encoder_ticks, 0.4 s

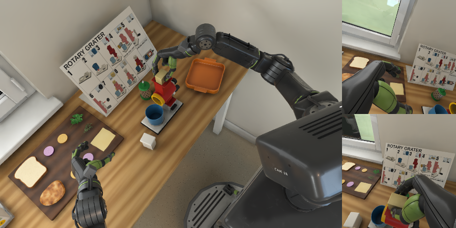R joints 51 39 -34 98 65 -70 41, 564 -138 259, -5 55 -83, 99 11 1, 26, tips 15 25 124, 24 67 125, 6 67 125, -10 43 56, -22 42 51. L joints 16 48 -8 123 48 -58 78, 509 213 264, 33 -74 -58, -91 -41 0, 81, tips 15 1 125, 24 -95 125, 6 -95 126, -10 -40 66, -21 -39 59. Torso joints 431. Base. Camera 125 211 1003, 36 -30 -88, -73 -68 -6
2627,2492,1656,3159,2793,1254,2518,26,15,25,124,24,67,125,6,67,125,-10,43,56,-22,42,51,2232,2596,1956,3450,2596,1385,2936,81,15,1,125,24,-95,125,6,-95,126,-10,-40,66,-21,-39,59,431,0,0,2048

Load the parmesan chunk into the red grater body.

2628,2492,1656,3160,2794,1252,2519,29,15,23,124,24,69,126,6,69,125,-11,43,56,-21,42,51,2231,2596,1956,3451,2595,1385,2936,81,15,1,125,24,-95,126,6,-94,126,-10,-40,65,-22,-39,60,431,0,0,2048
